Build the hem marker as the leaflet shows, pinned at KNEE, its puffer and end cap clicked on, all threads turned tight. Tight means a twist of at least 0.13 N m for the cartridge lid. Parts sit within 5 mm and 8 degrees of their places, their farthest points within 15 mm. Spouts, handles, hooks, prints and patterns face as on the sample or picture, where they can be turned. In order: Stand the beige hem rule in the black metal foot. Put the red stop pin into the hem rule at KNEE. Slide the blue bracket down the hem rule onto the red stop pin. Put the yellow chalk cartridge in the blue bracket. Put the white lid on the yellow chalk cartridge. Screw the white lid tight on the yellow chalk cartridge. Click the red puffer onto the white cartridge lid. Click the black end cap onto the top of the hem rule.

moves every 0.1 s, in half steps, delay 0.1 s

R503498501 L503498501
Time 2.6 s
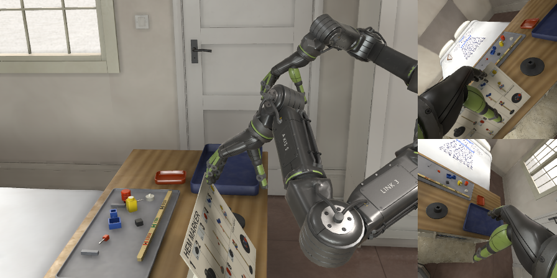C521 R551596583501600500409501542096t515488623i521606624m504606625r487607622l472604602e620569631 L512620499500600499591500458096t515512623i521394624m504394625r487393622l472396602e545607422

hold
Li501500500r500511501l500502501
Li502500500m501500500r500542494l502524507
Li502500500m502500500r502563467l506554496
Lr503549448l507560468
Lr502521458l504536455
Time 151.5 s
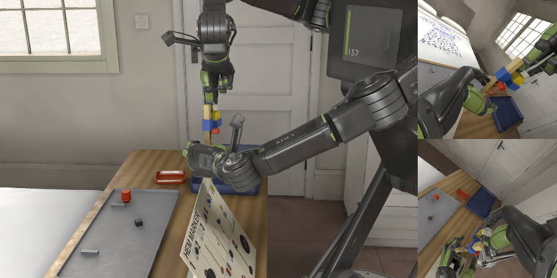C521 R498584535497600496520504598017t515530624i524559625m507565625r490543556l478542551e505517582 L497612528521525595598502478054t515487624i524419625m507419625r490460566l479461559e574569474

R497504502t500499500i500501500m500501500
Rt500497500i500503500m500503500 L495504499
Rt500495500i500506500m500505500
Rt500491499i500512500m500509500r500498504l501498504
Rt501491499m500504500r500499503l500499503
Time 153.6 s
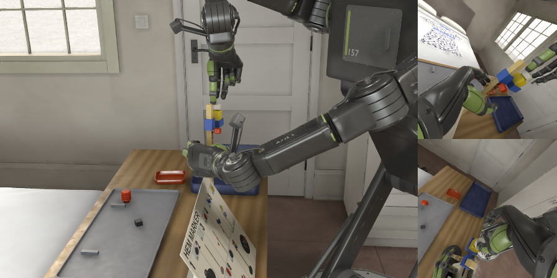C521 R503581545491599492524510596056t516510625i524581625m506582625r490540566l478539559e503514593 L497612528521525595598502478054t515487624i524418625m507419625r490460566l479461559e574569474

R538540580497468514500t499504500
R536546576497468514500t499506500
R528562562499468514500t497507500
R519578544501468513500t496508500
R510604520504470514500t495508500
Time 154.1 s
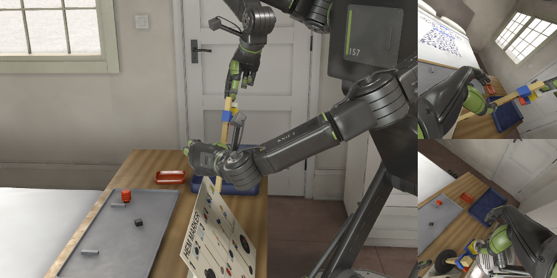C521 R513588564477595479492520598058t519509624i524581625m506582625r490540566l479539559e503511612 L498612528521526594598502478054t515487624i524419625m507419625r490460566l479461559e574569474

R488504496502502499500t493507501i500501500 L485510495
R481500488505508497500t492504501
Rt493503502
R492510495511504498500t495503501
Rt497503501
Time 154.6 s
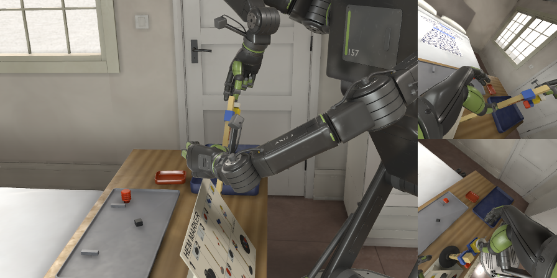C521 R513588564476593473487525596055t514512624i524582625m506582625r490540566l479539559e503512617 L497612527521525595598502478054t515487624i524419625m507419625r490460566l479461559e574569475

R499512503
R495510503t497503500
R493510500
R493508500t498502499
R495506499
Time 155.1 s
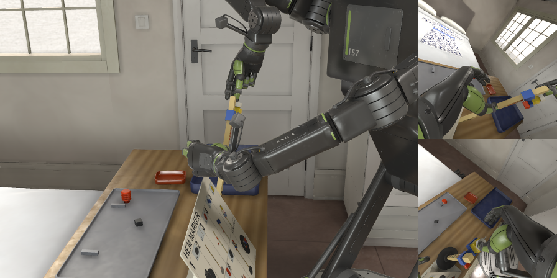C521 R514587565476594474488523596054t513513625i524582625m506582625r490540566l479539559e503511616 L497612528521525595598502478054t515487624i524419625m507419625r490460566l479461559e574569474

R496506500t499501499
R496504500
R496504500
L498504504
Rt500502500 L503504510
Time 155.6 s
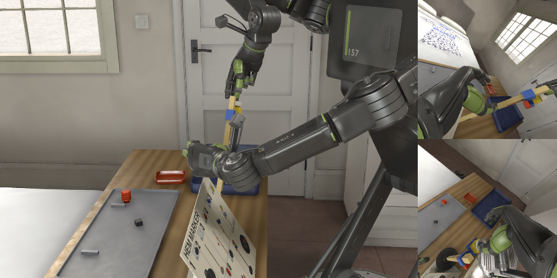C521 R514587565476594475488522597055t514512624i524582625m506582625r490540566l479539559e503511616 L497612528521525595598502478054t515487624i524419625m507419625r490460566l479461559e574569474

L510502520
L515502529
L519502533
L521502534
L519502533
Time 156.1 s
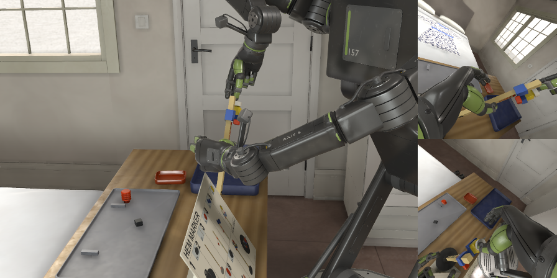C521 R514587565476594476488522597055t515512624i524582625m506582625r490540566l479539559e503511616 L502611535521525595598503478054t515487624i524419625m507419625r490460566l479461559e577567469

Rt499502501 L518504531
L517504525
L515504521
L513504518
L513506518
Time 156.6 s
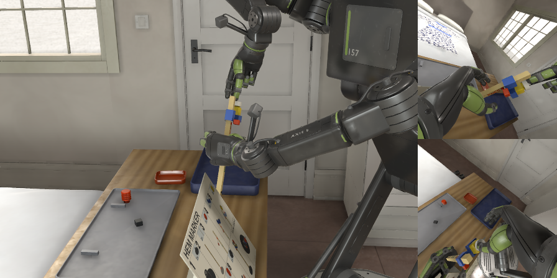C521 R514587565476594475488522597055t515511625i524582625m506582625r490540566l479539559e503511616 L508611542520525595598503478054t515487624i524419625m507419625r490460566l479461559e580567465

Rt499502499 L512506516
L508504514
L503504510
Rt499503500 L501504509499500498500
L500504507
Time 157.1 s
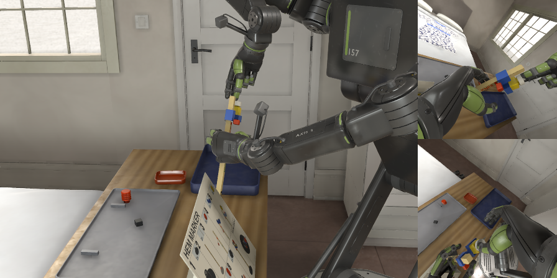C521 R514587565476594476488522597056t515511624i524582625m506582625r490540566l479539559e503511616 L512611545520525595598503478054t515487624i524419625m507419625r490460566l479461559e582568464

L501504506
hold
hold
Rt501500500 L500504507r500501500
L502504511
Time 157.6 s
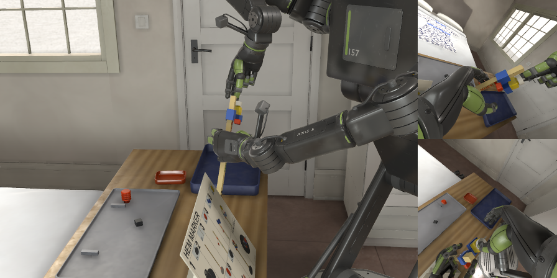C521 R514587565476594475488522597053t514514624i524582625m506582625r490540566l479539559e503511616 L512611546520526594598502478054t515487624i524419625m507419625r490459566l479461559e582567464

Rt501499500
Rt501498500
Rt501497500
hold
Rt501497501
hold
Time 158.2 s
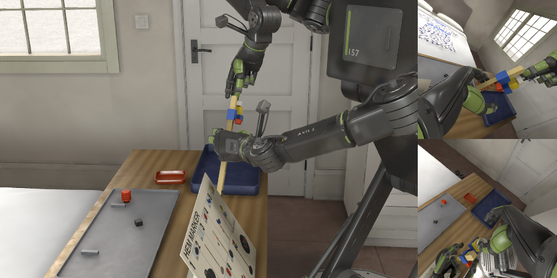C521 R514587565476594476488522597054t514512624i524582625m506582625r490540566l479539559e503511616 L513611547520526594598502479054t515487624i524419625m507419625r490460566l479461559e582568463

Rt502498501
hold
L500504507
L502504511
L502504511502502499500
Rt502498500 Lr500500499
L501504509
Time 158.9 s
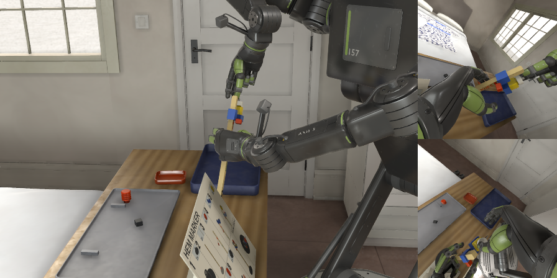C521 R514587565476594475487522597053t514513625i524582625m506582625r490540566l479539559e504511616 L513611547520526594598502479054t515487624i524419625m507419625r490460566l479461559e583568463

hold
Rt503496500
Rt503495500
Rt504495500 L502506511
Rt504495500 L504506514
Rt500499500 L502504511
hold
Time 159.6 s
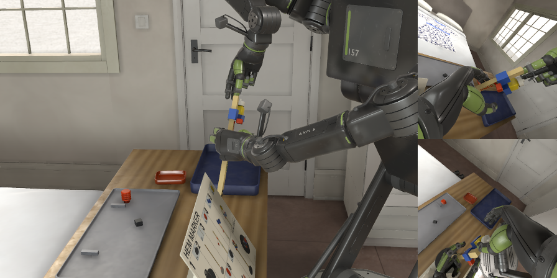C521 R514587565476594476488522597055t516511624i524582625m506582625r490540566l479539559e503511616 L514611548520526594598503478054t515487624i524419625m507419625r490460566l479461559e583568463

hold
hold
R497486507t501498500
R500468516 L500504507502502496500
R503458521 Lr500499500
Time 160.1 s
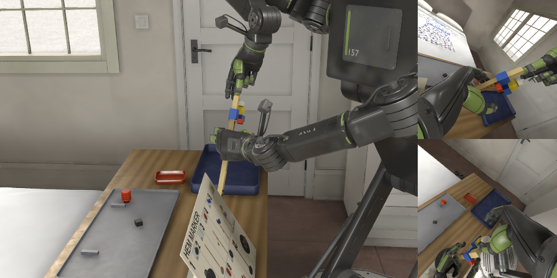C521 R514586566476594476488521597054t515512624i524582625m506582625r490540566l479539559e504511617 L514611549520526594598503478054t515487624i524419625m507419625r490460566l479461559e583568463

R506462522t500501500 L497504502502502499500
R503470517 L493504497
R499480510 L490504492
R499492505t499501500 L486504488
R497500502 L483504482r500501500
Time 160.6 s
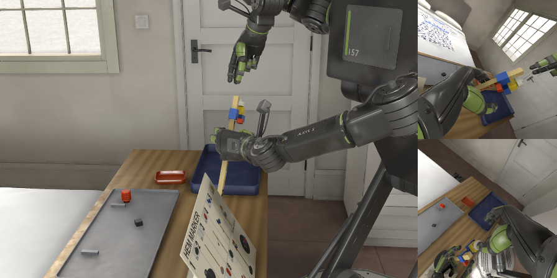C521 R516576570476594476488521597055t516512624i524582625m506582625r490540566l479539559e507507624 L514611548522525595597502477054t515487624i524419625m507419625r490459566l479461559e582568464

L482504481
L480504479
L480506479
L480504479
L480504482
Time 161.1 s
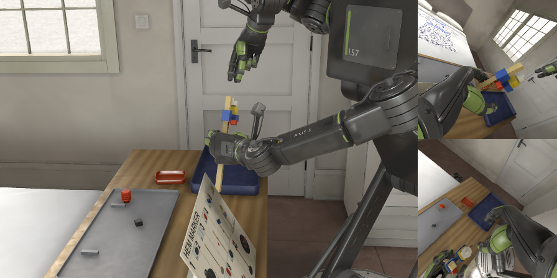C521 R516576571476594476488521597055t515512624i524582625m506582625r490540566l479539559e507507624 L510611543522525594597502477054t515487624i524419625m507419625r490460566l479461559e581567464

L481504483
L485504486
L485504486
L486504488
L487504489
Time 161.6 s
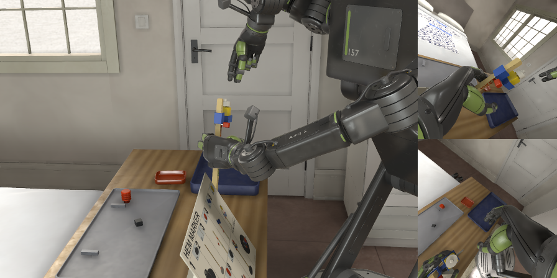C521 R516576571476594476488521597055t515512624i524582625m506582625r490540566l479539559e507507624 L506611537522525594597501477054t515487624i524419625m507419625r490460566l479461559e580567466

L488504491
L489502493
L489502493r499499500
L487502494
L489504493
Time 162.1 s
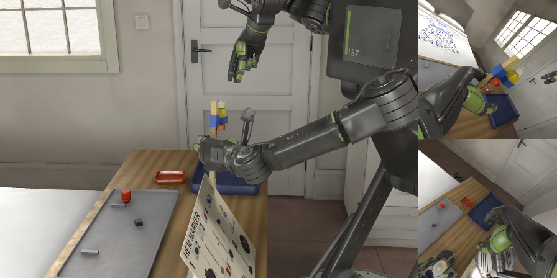C521 R516576571476594476488521597055t515512624i524582625m506582625r490540566l479539559e507507624 L504611534522525594597501477054t515487624i524419625m507419625r490460566l479461559e578567467

L489504493501500502500
L489504493r500500501
L491502496
Lr501500501
L492504502
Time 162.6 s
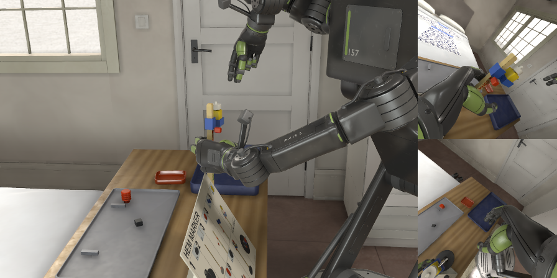C521 R516576571476594476488521597055t515512624i524582625m506582625r490540566l479539559e507507624 L502611531521525595597502478054t515487624i524419625m507419625r490460566l479461559e578567469

L493504504
hold
R496502500
hold
R495506499
R495516496499496503500
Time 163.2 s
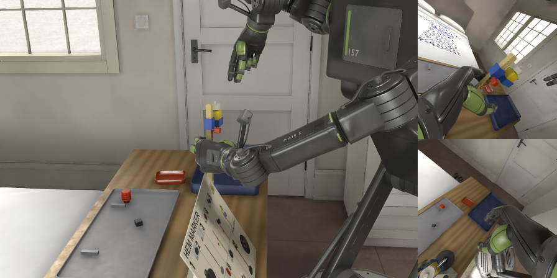C521 R516576571476594476488521597055t515512624i524582625m506582625r490540566l479539559e507507624 L502611531521525595597502478054t515487624i524419625m507419625r491460566l479461559e577567469

R493532492499492505500e497490460 Lr499501501
R492552486499488510500
R491570482497486514500
R491588477496482516500
R489596474497478518500
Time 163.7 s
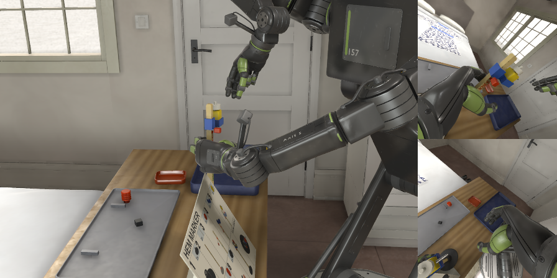C521 R515589567470591473477521595054t515512624i524582625m506582625r490540566l479539559e504510617 L502611531521525595597502478054t515487624i524419625m507419625r490460566l479461559e577567469

R489600474497478518500e483548394 Lr500499500
R489600474495478519500
R489600474495478519500
R491602473495478519500e496600416
R489600474496478521500e500608430
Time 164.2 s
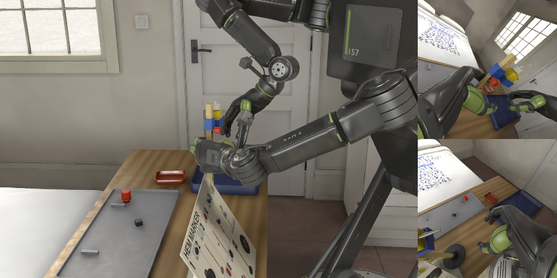C521 R512615559461584463454517587054t515512624i524582625m506582625r490540566l479539559e499525596 L502611531521525595597502478054t515487624i524419625m507419625r490460566l479461559e577567469

R488598472498478520500e511598428 Le515498482
R487598466497480518500e522586424
R486594462497482518500
R485590455497482518500e531588447
R483588452498482515500e530596475 Lr501500501
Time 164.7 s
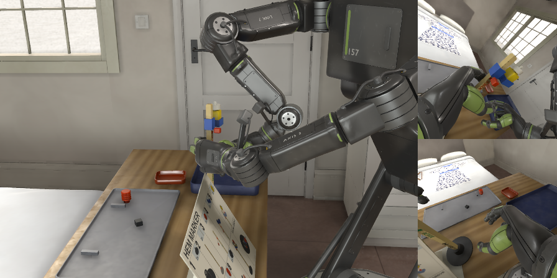C521 R508640549454575453436508577054t515512624i524582625m506582625r490540566l479539559e502550580 L502611531521525595597502478054t515487624i524419625m507419625r490460566l479461559e578567469

R482584450498484513500e528600500
R479578450498486513500e532592502
R478568452498488513500e535576496 Lr500500501
R479550457499490510500e531556493
R481536465
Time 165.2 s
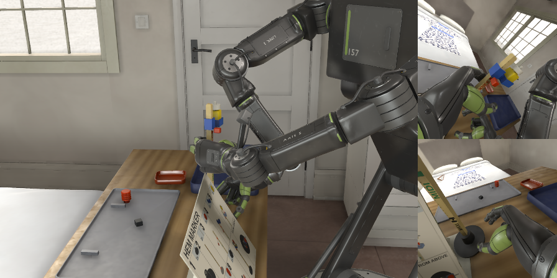C521 R504660535452569445426501567054t515512624i524582625m506582625r490540566l479539559e509574579 L502611531521525595597502478054t515487624i524419625m507419625r491460566l479461559e578567469

R482524474 Lr499500501
R487514482500500500500
R492508491
hold
Lr500499500
